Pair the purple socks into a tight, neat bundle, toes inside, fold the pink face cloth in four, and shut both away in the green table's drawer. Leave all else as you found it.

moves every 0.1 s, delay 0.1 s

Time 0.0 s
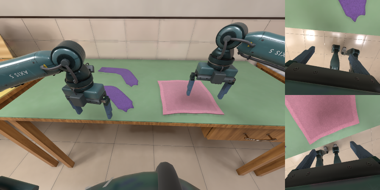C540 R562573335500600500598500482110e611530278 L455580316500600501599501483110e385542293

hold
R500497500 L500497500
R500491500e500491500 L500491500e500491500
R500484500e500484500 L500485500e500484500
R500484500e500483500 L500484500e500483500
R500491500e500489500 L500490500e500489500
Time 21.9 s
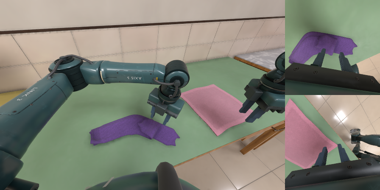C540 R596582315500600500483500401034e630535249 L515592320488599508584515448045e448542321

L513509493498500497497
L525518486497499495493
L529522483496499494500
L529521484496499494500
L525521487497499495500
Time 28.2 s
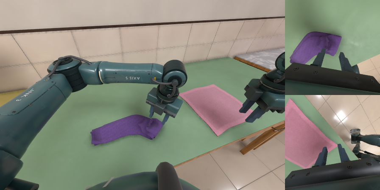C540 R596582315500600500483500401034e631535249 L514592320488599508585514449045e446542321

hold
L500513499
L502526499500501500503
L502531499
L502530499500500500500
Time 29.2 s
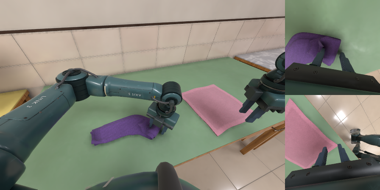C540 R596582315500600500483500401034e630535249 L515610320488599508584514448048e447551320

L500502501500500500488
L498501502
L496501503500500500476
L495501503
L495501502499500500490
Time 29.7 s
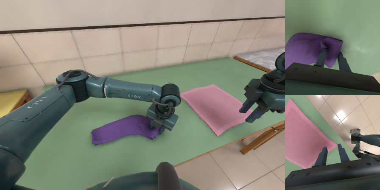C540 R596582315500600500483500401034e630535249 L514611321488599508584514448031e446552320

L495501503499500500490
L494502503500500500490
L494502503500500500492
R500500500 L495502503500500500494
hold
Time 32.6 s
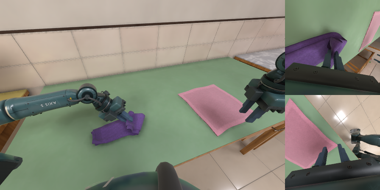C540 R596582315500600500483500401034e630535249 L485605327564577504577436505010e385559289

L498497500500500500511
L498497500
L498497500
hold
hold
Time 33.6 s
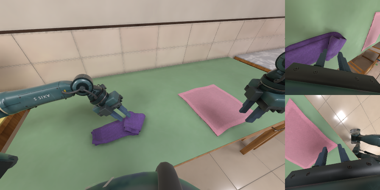C540 R596582315500600500483500401034e630535249 L480598327552585503585447502035e384555289

L521489505502509533500e564485558
L529493505503509534507
L532493505503508534500
L529493505502508532500e582475531
L518495502502505520500e553479515
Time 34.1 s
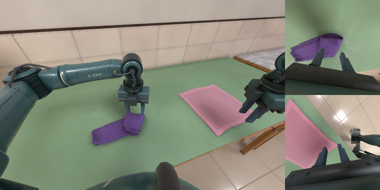C540 R596582315500600500483500401034e630535249 L493592330494600502599506487050e418547316

hold
hold
L500500500
hold
hold
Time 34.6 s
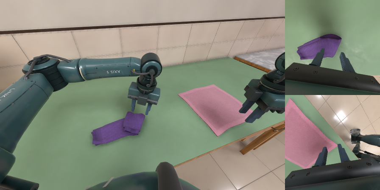C540 R596582315500600500483500401034e630535249 L496591330483598503597518484050e431541319

L500513498e500498501
L500527495e500500500
L500532494
L500531495
L500526496
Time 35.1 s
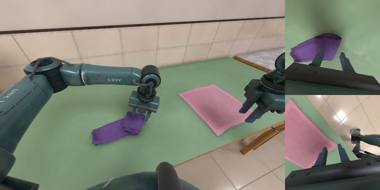C540 R596582315500600500483500401034e630535249 L496602328483598503597518484050e431542319

L500521497
L501516499
L500512500
L500507500
L500503500499500500487
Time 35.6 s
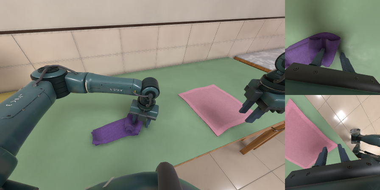C540 R596582315500600500483500401034e630535249 L496611327483598503597518484050e432548319

L498502500
L495502501500500499477
L494502501
L495502501500500499490
L495503501500500500490
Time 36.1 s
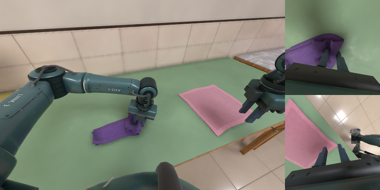C540 R596582315500600500483500401034e630535249 L494611328483598503597518484022e430548319

L494503501500500500490
L493503501499500500492
L494503501499500499494
L496503500500500500495
L497504500500500500495
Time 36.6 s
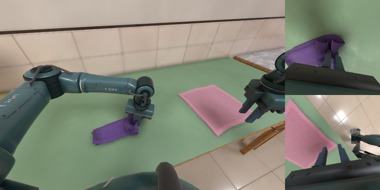C540 R596582315500600500483500401034e630535249 L492611328483599503597517484009e427548318

L498504500500500500495
L498503500499500500495
hold
hold
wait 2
L494492500500497497500
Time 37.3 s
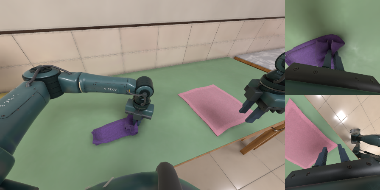C540 R596582315500600500483500401034e630535249 L491611328483599503597517483009e427548318

L489480499499494494500
L486475498499491489500
L485475497499489486500
L483479496499487484500
L483485495499485482500
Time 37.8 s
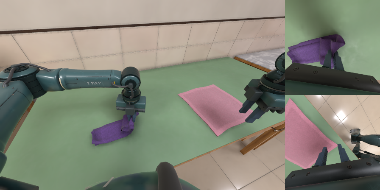C540 R596582315500600500483500401034e630535249 L486601327498600501600502495009e414545314

L483491495499485480500
L484495496500485480500
L485499496499485480500
L486502496499485480500
L486505496498485480500
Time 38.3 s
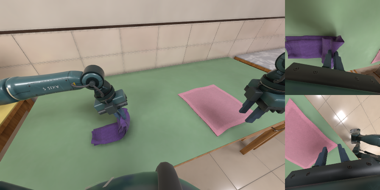C540 R596582315500600500483500401034e630535249 L477597325533594505592467522008e389548296

L486508496497486480500
L486514496496486479500
L487517497496488480510
L491511499498492488500
L496502500499497496506
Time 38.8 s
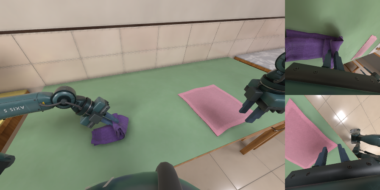C540 R596582315500600500483500401034e630535249 L469603322563577512565439545015e374548274

L498498499
L498497500500500500510
L498497500
L498498500
L499499500
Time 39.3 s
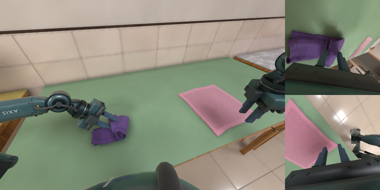C540 R596582315500600500483500401034e630535249 L468603322566574514562437547031e373547271

hold
hold
L490489498499502508500
L483478496498505516506
L492479499497508524500
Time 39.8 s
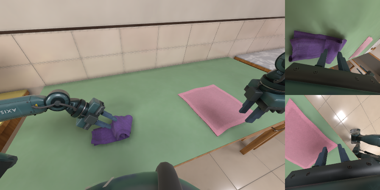C540 R596582315500600500483500401034e630535249 L466601322562577513565440547031e372546270

L505485504496510530512e529500557
L516490510496510533500
L523492511496511535507
L527493511496511535500
L525493511497510532500e576482554
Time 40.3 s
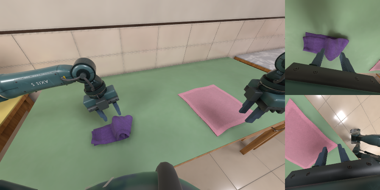C540 R596582315500600500483500401034e630535249 L469592324515599499592487536052e391545299

L515495506498506520500e548484527
Le519492509
L500500499500500501500
hold
hold
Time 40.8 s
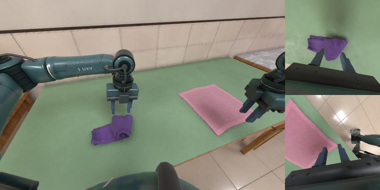C540 R596582315500600500483500401034e630535249 L476589327483598495595518528052e413539314

L500501500
hold
hold
hold
hold
L505514498
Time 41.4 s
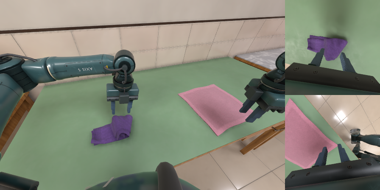C540 R596582315500600500483500401034e630535249 L476589327483598495595517527052e413539314

L510527496
L513533496
L513531496
L510527496
L507522498
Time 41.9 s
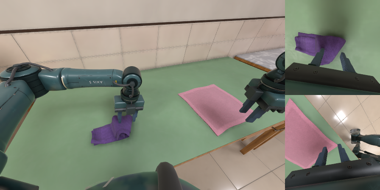C540 R596582315500600500483500401034e630535249 L482604325483598495595518527052e417545315

L504517499
L501513499
L499508500
L499503500500500499487
L498502499
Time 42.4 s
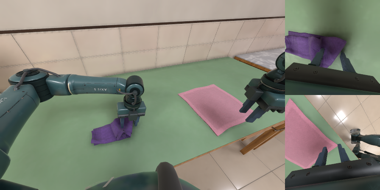C540 R596582315500600500483500401034e630535249 L483610325483598496595518527052e419549316

L496502499500500499477
L495503499
L494503498500500500490
L494503498499500500490
L494503498499500499490
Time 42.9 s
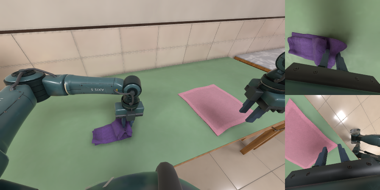C540 R596582315500600500483500401034e630535249 L481610325483598496594518527018e417549315

L494504498500500499491
L493504498500500500493
L495504498500500500495
L497504499499500500495
hold
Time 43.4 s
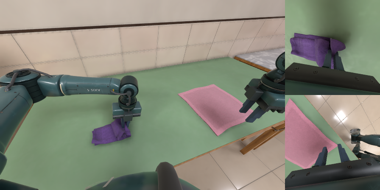C540 R596582315500600500483500401034e630535249 L479610324484599496595517527008e414549314

hold
hold
L493494497501499498500
L487483494502498495500
L484478493503497492500
L484477493503496490500
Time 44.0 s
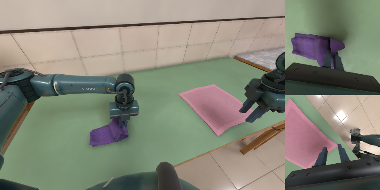C540 R596582315500600500483500401034e630535249 L476606323487599497595513529008e410547312

L483480491502495488500
L481484490502494486500
L479487489502494485500
L479489489502494483500
L479494489502493481500
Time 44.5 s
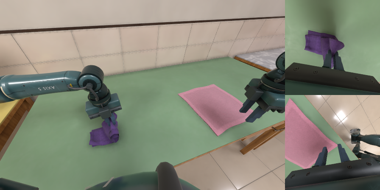C540 R596582315500600500483500401034e630535249 L466597318511599502592489537008e388545296

L479499488502492480500
L478502488501492479500
L479503489501493478500
L480507490500493479500
L481510490500493480500
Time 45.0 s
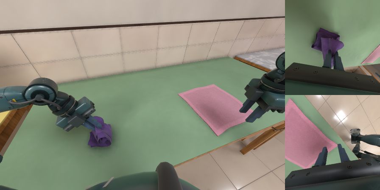C540 R596582315500600500483500401034e630535249 L454596311546588509576455547008e369542261

L482514492500494482500
L483516493500495484510
L489510496500497491503
L494502499500499497510
L498497500
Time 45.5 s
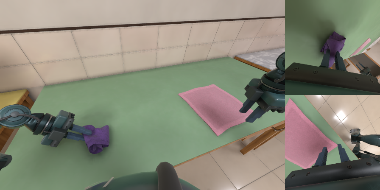C540 R596582315500600500483500401034e630535249 L446602306569571514555436554018e367536242

L498497499500500500521
L498498499
L498498500
hold
hold
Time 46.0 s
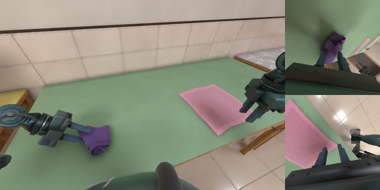C540 R596582315500600500483500401034e630535249 L444601306569571515554435554034e367536240

hold
L500500499
hold
L496496499499498502500
L487488498496493507500
